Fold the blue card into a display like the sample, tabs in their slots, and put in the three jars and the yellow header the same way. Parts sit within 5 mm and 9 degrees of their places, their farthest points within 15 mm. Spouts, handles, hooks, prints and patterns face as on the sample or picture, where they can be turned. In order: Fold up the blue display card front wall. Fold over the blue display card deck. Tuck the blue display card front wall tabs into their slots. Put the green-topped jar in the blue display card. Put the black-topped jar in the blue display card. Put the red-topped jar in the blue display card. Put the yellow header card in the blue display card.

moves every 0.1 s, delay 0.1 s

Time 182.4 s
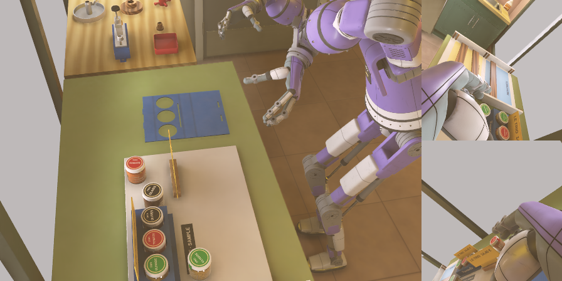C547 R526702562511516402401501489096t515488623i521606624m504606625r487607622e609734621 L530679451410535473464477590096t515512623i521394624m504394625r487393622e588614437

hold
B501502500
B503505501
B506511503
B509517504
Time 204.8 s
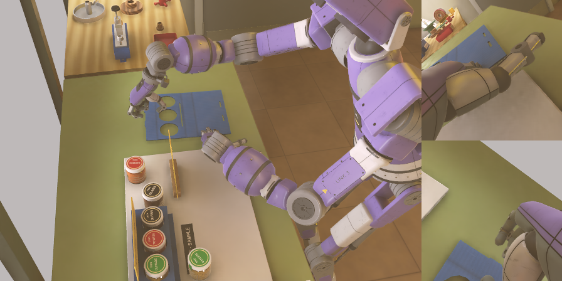C547 R452753516526597504404526486030t516516607i516577608m506544575r490540566e530709547 L505776491496599512513512402071t609440558i527360602m504347603r485360603e564735416

R489519518499500507500i500501500 Lm503495493
R494514512499500504500 Lm500495493
Lm497497496
Lm497499499
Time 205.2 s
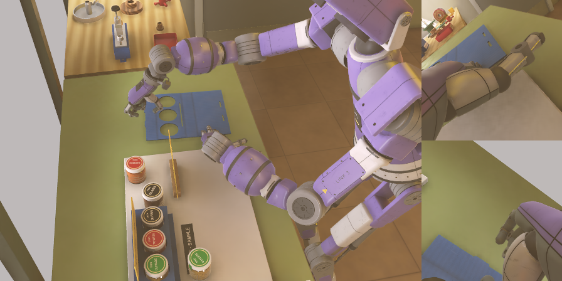C547 R448759523517598503403518486030t516516607i516578607m506544575r490540566e533712550 L505776491496599511513512402074t609440558i527360602m507343598r485360603e564735416

Lm498502502
Lm499502502
Lm500503503
R498502500
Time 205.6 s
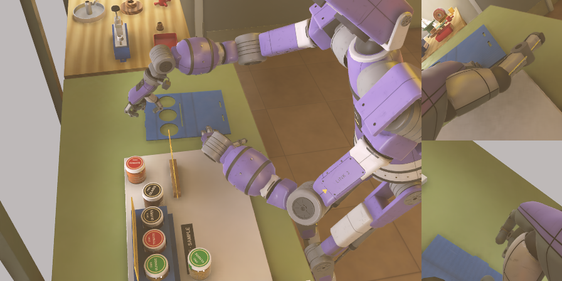C547 R448759523517598503403517486030t516516607i516578607m506544575r490540566e533712550 L505776491496599511513512401073t609440558i527360602m505345599r485360603e564735416

R498503500
Lm500501501
hold
hold
R501505494500501501500
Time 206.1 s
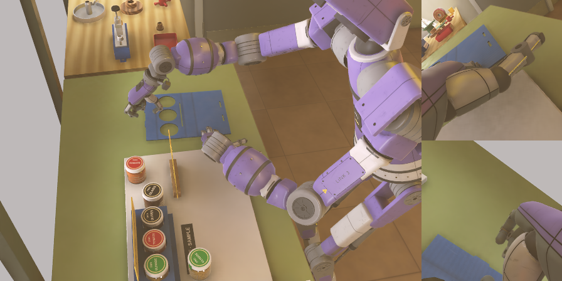C547 R448760523517598503403517486030t516516607i516578607m506544575r490540566e533712550 L505776491496599511513512401072t609440558i527360602m505346601r485360603e564735416

R503510487 Lm499501502
R506516480500501502500e504508496 Lm499502503
R506518476499500502500e505510495
R507519478499500502500e506511494 Lm499502503
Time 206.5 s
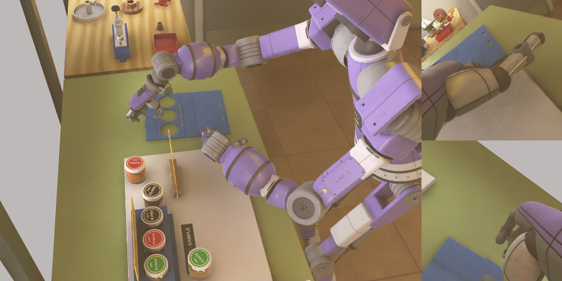C547 R450763518515599502402516487030t516516607i516578607m506544575r490540566e534714549 L505776491496599511513512401072t609440558i527360602m504346602r485360603e564734416

R506517483500500502500
R504512492
R503509498 Lm500498497
R504505501 Lm500495493
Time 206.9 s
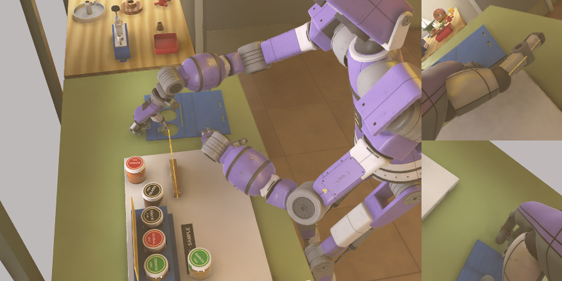C547 R452769511513599502402513487030t516516607i516578607m506544575r490540566e537718547 L505776491496599511513512401072t609440558i527360602m504346602r485360603e564734416

R506503502 Lm501495493
R505502502 Lm501495493
R504501501
Lm500499499
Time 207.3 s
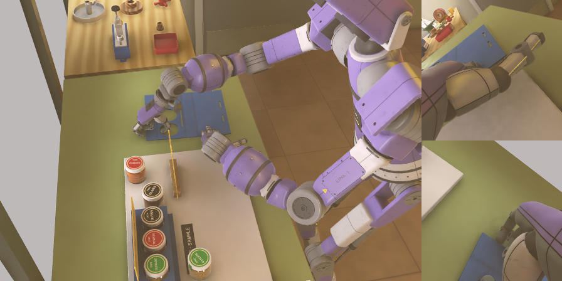C547 R455771511512599502402513487031t516516607i516579608m506544575r490540566e539719549 L505776491496599511513512401073t609440558i527360602m504344599r485360603e564734416

R500500500500500498500 Lm499501501
R499498501500500496500i500497500 Lm499502502
R499496500500500494500i500496499 Lm500503503
R499495500501500492500 Lm500503503
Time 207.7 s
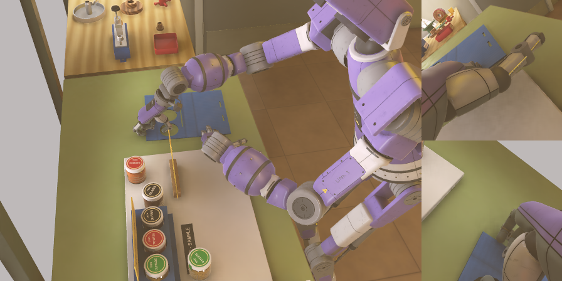C547 R456770511515599502402515487032t516516607i516581608m506544575r490540566e538719549 L505776491496599511513512401073t609440558i527360602m504344599r485360603e564734416

R500493500502500490500i500495499
R500490501502500489500i500494499
R500487501502500488500i501493499
R501486501501500489500 Lm500501502
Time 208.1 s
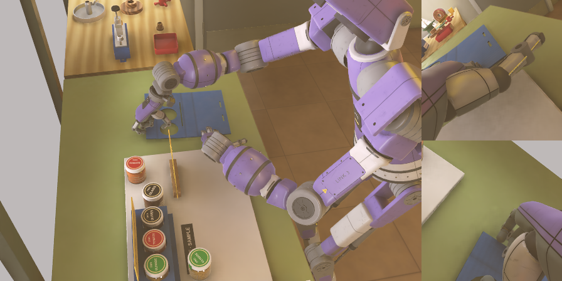C547 R456766511527596504405528488032t516516607i515582608m506544575r490540566e533715545 L505776491496599511513512401072t609440558i527360602m504346601r485360603e564734416

R503485501501500490500i501492499 Lm500502503
R504484501501500491500i501491498 Lm500502504
R506485501502500493500
R508485501i501490498
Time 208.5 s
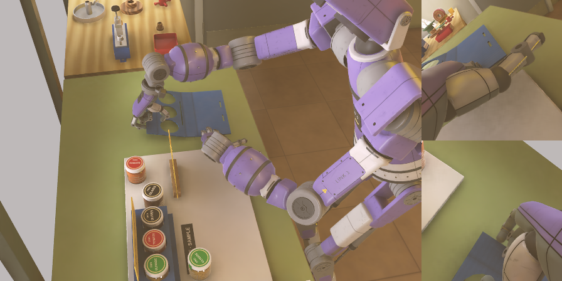C547 R457759511540592505409540488032t516516607i515582608m506544575r490540566e528709541 L505776491496599511512512401072t609440558i527360602m504346602r485360603e564734416

R510485502i501490499 Lm500497496
R511487502500499499500i501489499 Lm500495493
R511489502500499500500 Lm500495493
R509496502 Lm500495493
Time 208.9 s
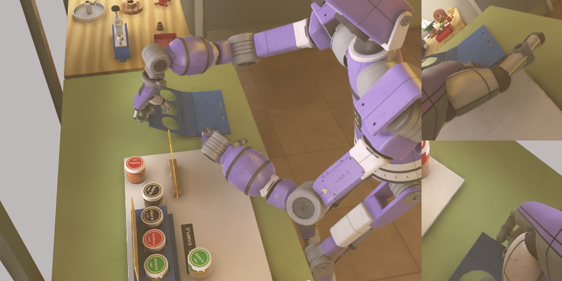C547 R459751511541591506410542488031t516516607i516581607m506544575r490540566e528707544 L505776491496599512512512401072t609440558i527360602m504346601r485360603e564734416

R506502501i501489499 Lm500497496
Ri501490500 Lm500500499
R504505501500500498500 Lm500502503
Lm500504505
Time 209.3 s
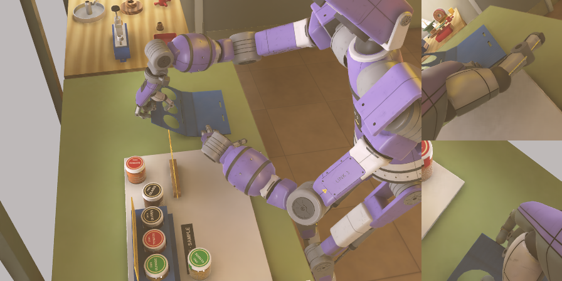C547 R460748512540591506409540488030t516516607i516578606m506544575r490540566e528708545 L505776491497599511513512401074t609440558i527360601m504342597r485360603e564734416

hold
R506502501500499500500i501492501
R509498501500499502500
R513494502499500504500i501493501 Lm500502501
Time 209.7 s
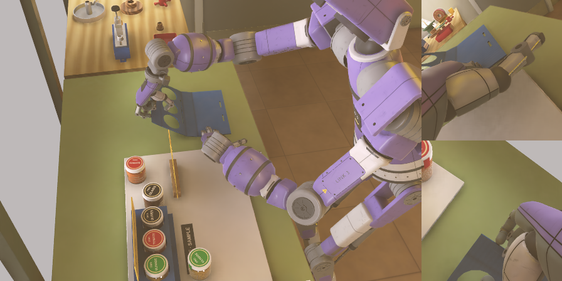C547 R461748512539592505409539488030t516516607i516577607m506544575r490540566e529708546 L505776491497599512513512401072t609440558i527360601m504346601r486360603e564734416

R515492503499500506500 Lm500501501
R516492503499500507500i501494500 Lm500502501
R516494502499500507500
R511498502499499505500 Lm500502502
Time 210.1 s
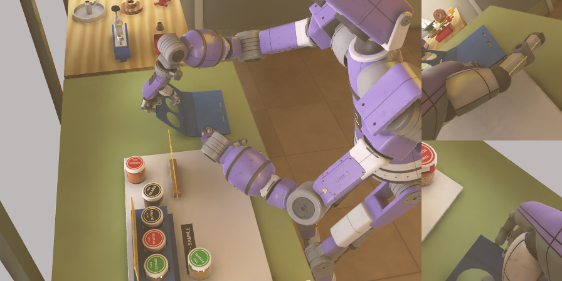C547 R465743512529596504405529488029t516516607i516576608m506544575r490540566e534711553 L505776491497599511513512402072t609440558i527360601m504346601r485360603e564734416

R505501501500499502500i500496499
R493504499500500501500i500497499 Lm500503505
R481506498500500501500i500502500 Lm500505507
R472511500500500502500i499505500
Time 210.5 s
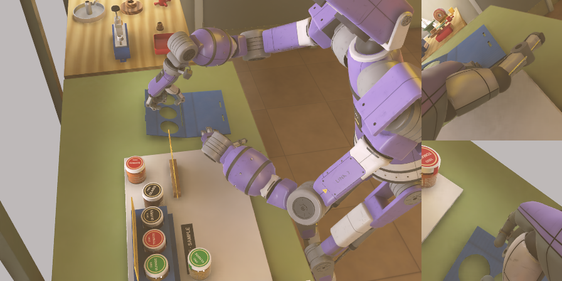C547 R467742513523597503404523487027t516516607i517572607m506544575r490540566e537712556 L505776491496599511513512402072t609440558i527360602m504347602r485360603e564734416

R469517504500500502500i499505500 Lm501504505
R471524512499500502500 Lm501499499
R474528518499500503500i500502500 Lm501495493r499513511
R481529521500500503500 Lm501495493
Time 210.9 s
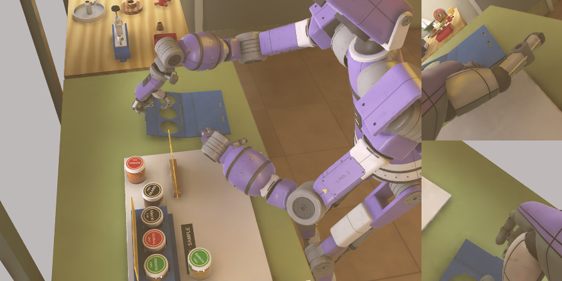C547 R457747513521598503403521487030t516516607i516577607m506544575r490540566e533711551 L505776491496599511513512402071t609440558i527360602m504347603r485360603e564734416

R487526520500500503500 Lm500495493
R492519515
R495512510 Lm499499498
R497507505 Lm499501502
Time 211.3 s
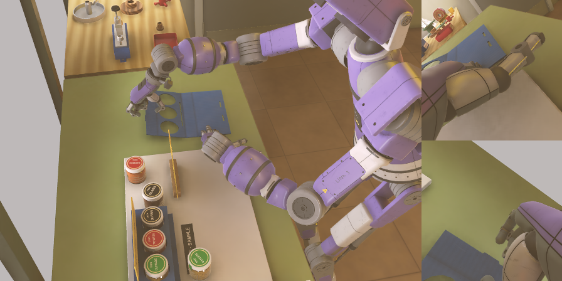C547 R450758522517598502402518487030t516516607i516578607m506544575r490540566e534713551 L505776491497599511513512401074t609440558i527360601m505343597r485359603e564734416

R498504502
hold
Lm500502502
R499503500
R498508500
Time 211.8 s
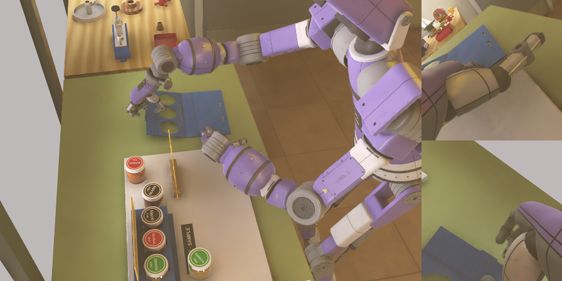C547 R449760523517599502402517487030t516516607i516578607m506544575r490540566e534713551 L505776491496599511513512401073t609440558i527360601m504344599r485359603e564734416

R498515500
R499519500500500499500
R500520501500500498500
R500517501e500501499
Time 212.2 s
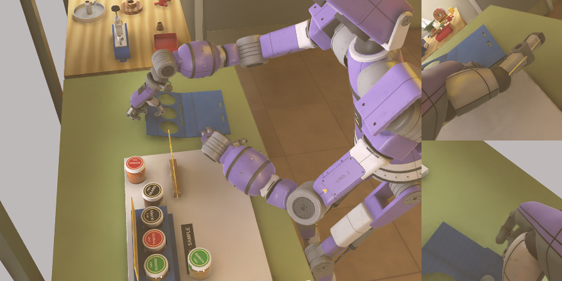C547 R449764523517598502402517487030t516516607i516578607m506544575r490540566e535714550 L505776491496599511513512401072t609440558i527360601m504346601r485359603e564734416

R501513500
R504507501500500499500
R508504502500500498500
R510502503
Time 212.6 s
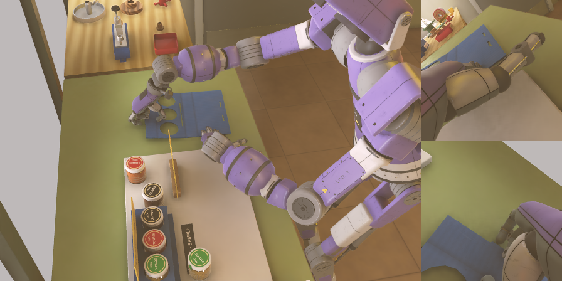C547 R451770523519598503403519487030t516516607i516578607m506544575r490540566e535715550 L505776491496599511513512402072t609440558i527360601m504346601r485359603e564735416

R510501502
R506500501
R504500501500500500500
R503500501499500505500i500497500m501499499
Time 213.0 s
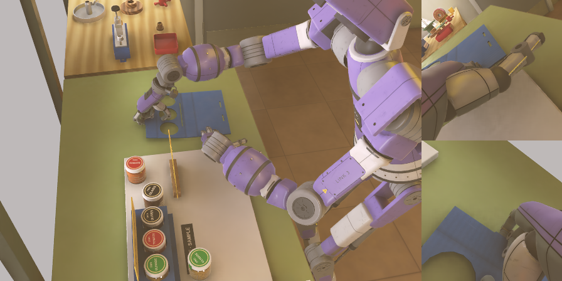C547 R454769524520598503403520487031t516516607i516581608m506544575r490540566e538716553 L505776491497599511513512402072t609440558i527360601m504346601r485359603e564735416

R504501502499500511500
R503500502498500514500i500496499 Lm500501501
R502499501497500516500i500495499
R502499501497500516500m500500499
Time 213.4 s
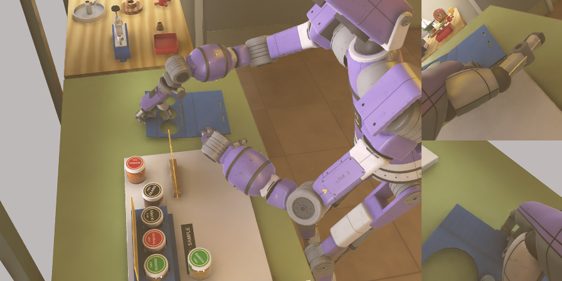C547 R455769524509600502401509487031t515516607i516581608m507543574r490540566e544719558 L505776491497599511513512401072t609440558i527360601m504346601r485359603e564735416

R502500501497500517500i501494499
R502501501497500518500i501494498 Lm501502502
R503501501497500519500i501493498m499500501
R503502501498500517500t501499501 Lm501502503
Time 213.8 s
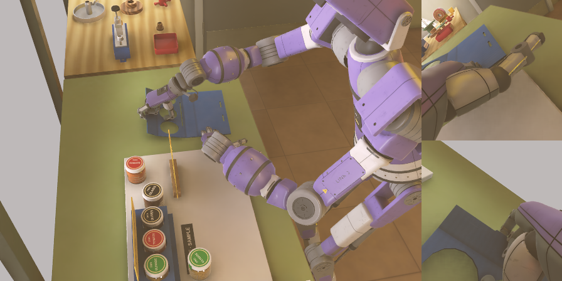C547 R455766524483598498402482487031t515516607i516581609m507543573r490540566e554723564 L505776491497599511513512402072t609440558i527360601m504346601r485359603e564734416

R503504501498500515500i501493497 Lm501502503
R502505501498500510500t501498501i501493497
Ri501493497
R500507501t502496501i501493497 Lm500503503
